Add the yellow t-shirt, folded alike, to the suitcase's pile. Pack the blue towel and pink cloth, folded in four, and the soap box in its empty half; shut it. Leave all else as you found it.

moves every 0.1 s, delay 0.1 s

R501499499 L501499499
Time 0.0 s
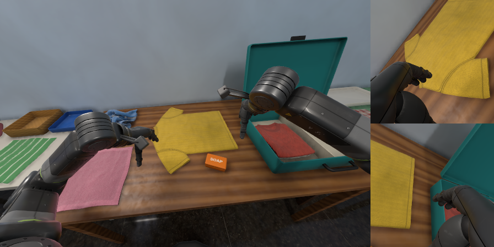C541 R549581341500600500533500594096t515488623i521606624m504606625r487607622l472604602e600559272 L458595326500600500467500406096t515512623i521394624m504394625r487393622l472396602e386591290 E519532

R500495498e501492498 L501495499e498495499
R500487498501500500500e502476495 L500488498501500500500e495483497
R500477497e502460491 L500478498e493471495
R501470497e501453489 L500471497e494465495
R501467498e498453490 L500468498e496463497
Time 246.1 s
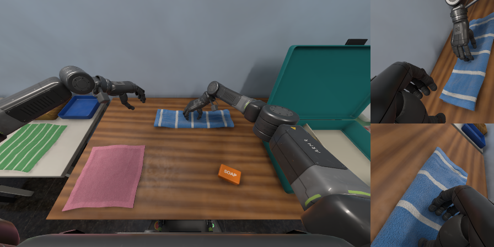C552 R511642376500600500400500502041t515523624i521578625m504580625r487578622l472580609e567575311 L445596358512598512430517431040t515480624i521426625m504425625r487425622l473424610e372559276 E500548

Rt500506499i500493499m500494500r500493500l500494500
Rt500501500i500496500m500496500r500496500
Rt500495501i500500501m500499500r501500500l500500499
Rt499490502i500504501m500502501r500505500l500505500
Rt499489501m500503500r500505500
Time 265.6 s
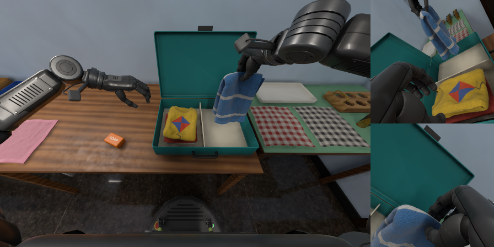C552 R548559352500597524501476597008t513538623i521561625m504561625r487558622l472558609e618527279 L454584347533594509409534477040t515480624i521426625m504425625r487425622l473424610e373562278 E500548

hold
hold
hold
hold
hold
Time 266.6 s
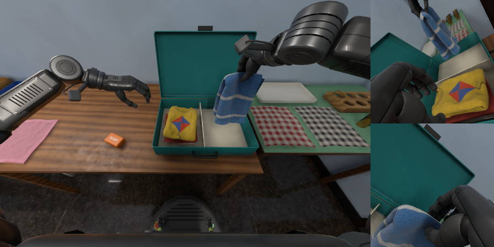C552 R550562354500597524501476597008t513538623i521561625m504561625r487558622l472558609e618528279 L454584347533594509409534477040t515480624i521426625m504425625r487425622l473424610e373562278 E500548

R507509511
R507510512502501500500
R507511513
R508513514502501500500
R509513516502500500500
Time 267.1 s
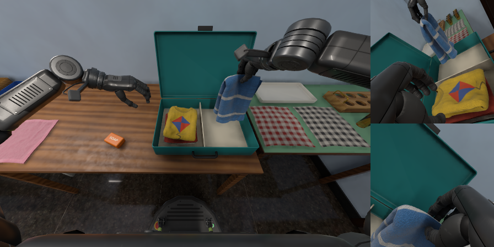C552 R553567360501597526501474597008t513538623i521561625m504561625r487558622l472558609e619532280 L454584347533594509409534477040t515480624i521426625m504425625r487425622l473424610e373562278 E500548

R509514517502500500500
R508514518502500500500
R506514519502500500500
R505514520502500500500e496505507
R505514521502500500500e496504507
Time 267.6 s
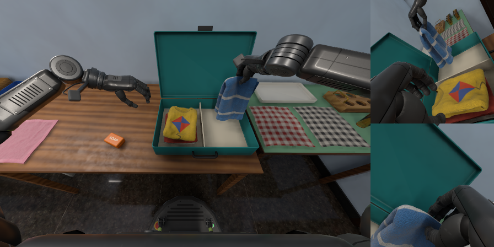C552 R556574370501596528501472596008t513538623i521561625m504561625r487558622l472558609e618536282 L454584347533594509409534477040t515480624i521426625m504425625r487425622l473424610e373562277 E500548

R504514521503501500500
R503513521
R501514521503500500500
R501513521
R500511520503500500500
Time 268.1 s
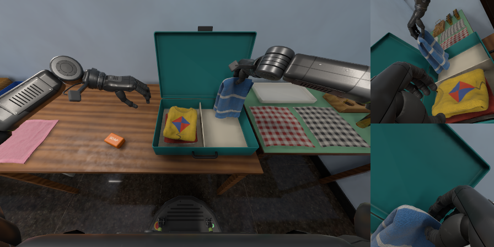C552 R557583381501595532501468595008t513538623i521561625m504561625r487558622l472558609e615539287 L454585347533594509409534477040t515480624i521426625m504425625r487425622l473424610e373562277 E500548

R501510520
R501510519503500500500
R500509518
R500508517503500500500e491504510
R500506516e491502509
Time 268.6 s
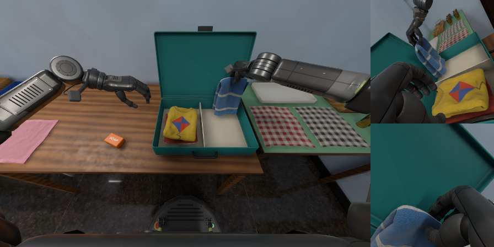C552 R557587390501594535501465594008t513538623i521561625m504561625r487558622l472558609e611542292 L454584346533594509409534477040t515480624i521426625m504425625r487425622l473424610e373562277 E500548

R501506514502501500500e493504507
R500504512502500501500e493504507
R501505510502500500500
R501503509502500500500
R500501505
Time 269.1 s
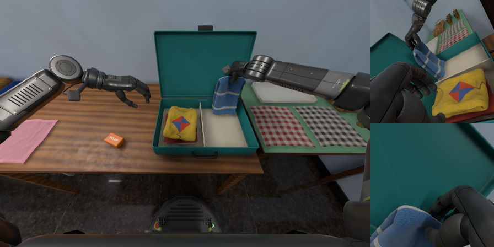C552 R558590397501593537501463593008t513538623i521561625m504561625r487558622l472558609e608544295 L454584346533594509409534477040t515480624i521426625m504425625r487425622l473424610e373562277 E500548

hold
hold
hold
hold
hold
hold
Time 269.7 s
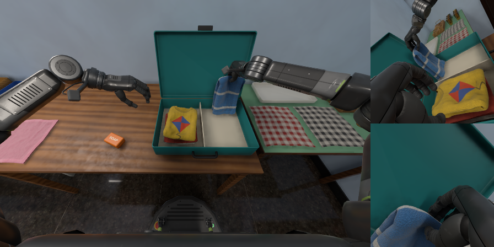C552 R558590397501593538501462593008t513538623i521561625m504561625r487558622l472558609e608544295 L454584346533594509409534477040t515480624i521426625m504425625r487425622l473424610e373562277 E500548

hold
R500499496
R499500493501500500500
R498502489502500500500
R498503488
R498503486502500500500
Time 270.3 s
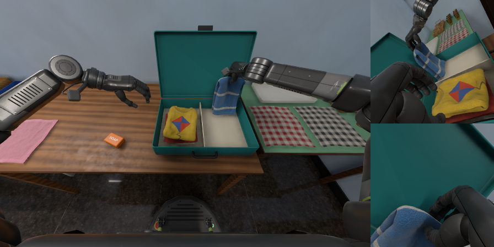C552 R557591394501592539501461592008t513538623i521561625m504561625r487558622l472558609e609545294 L454584346533594509409534477040t515480624i521426625m504425625r487425622l473424610e373562277 E500548

R498503485
R498504484
R498504483501500500500
R499506481
R499506479e509503491
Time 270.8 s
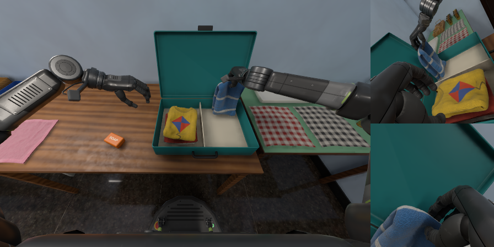C552 R556593387501591541501459591008t513538623i521561625m504561625r487558622l472558609e613547290 L454584346533594509409534477040t515480624i521426625m504425625r487425622l473424610e373562277 E500548

R500507477e508501491
R500507476
R500508475
R500509474
R499510473
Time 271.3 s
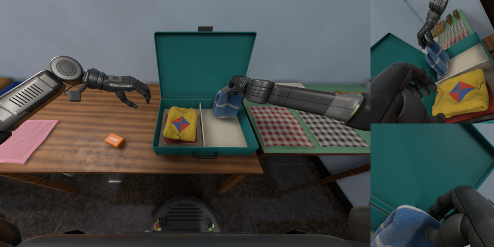C552 R556598377501591541501459591008t513538623i521561625m504561625r487558622l472558609e617550285 L454585347533594509409534477040t515480624i521426625m504425625r487425622l473424610e373562277 E500548

R500510474
R500511475
R500512476
R500513478498500500500e504503494
R500514478497500500500e503502495
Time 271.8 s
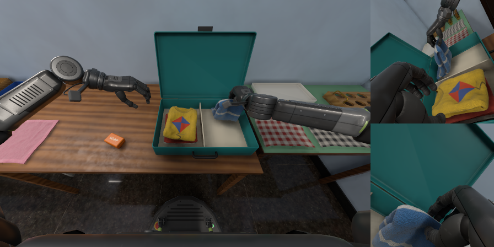C552 R556603365501591541501459591008t513538623i521561625m504561625r487558622l472558609e621553281 L454585347533594509409534477040t515480624i521426625m504425625r487425622l473424610e373563278 E500548

R500514479497500500500e503502495
R500515479496500500500
R500516481495500500500
R500516482495500500500
R500516483495500500500
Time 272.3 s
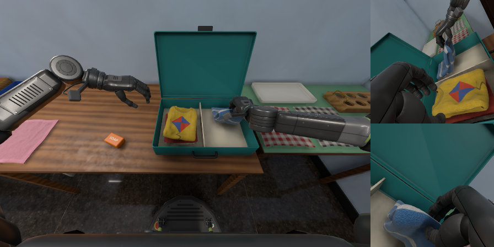C552 R555612355501594534501466594008t513538623i521561625m504561625r487558622l472558609e623554278 L454584347533594509409534477040t515480624i521426625m504425625r487425622l473424610e373562278 E500548

R500516483495500500500
R500515484495500500500
R500514485495500500500
R500514486495500500500
R500514488495500500500
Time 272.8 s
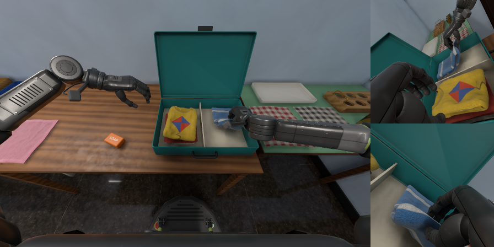C552 R555619348501596527501473596008t513538623i521560625m504561625r487558622l472558609e623557277 L454584347533594509409534477040t515480624i521426625m504425625r487425622l473424610e373562278 E500548

R500514488495500500500
R499514489495500501500
R499513489495500501500e498501502
R500513490495500500500
R500511491495500500500
